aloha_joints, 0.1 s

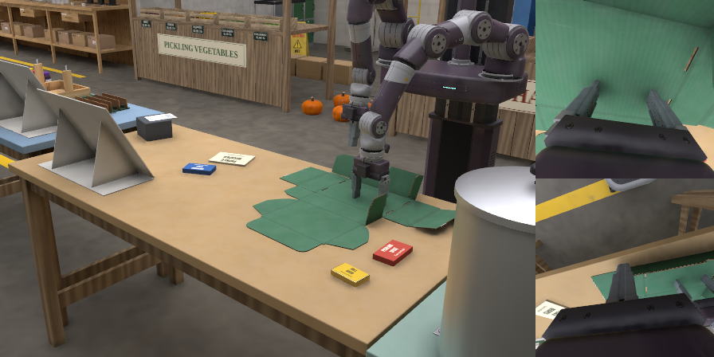R joints -5 37 32 127 0 -28 9, 323 -164 99, 21 2 -98, 5 100 3, 0. L joints -19 72 16 62 0 31 16, 511 36 15, 0 0 -100, 5 100 0, 84. Torso joints 791. Base. Camera 1794 865 662, -67 -65 -36, -69 72 0
[-0.327, 1.259, 0.278, 1.074, 0.001, 0.535, 0.276, 0.89, -0.092, 0.638, 0.558, 2.212, -0.006, -0.483, 0.154, 0.00, 0.791, 0.000, 0.000, 0.000]

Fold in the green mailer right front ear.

[-0.329, 1.292, 0.272, 1.048, -0.006, 0.538, 0.285, 0.89, -0.086, 0.711, 0.586, 2.151, -0.001, -0.530, 0.144, 0.00, 0.790, 0.000, 0.000, 0.000]
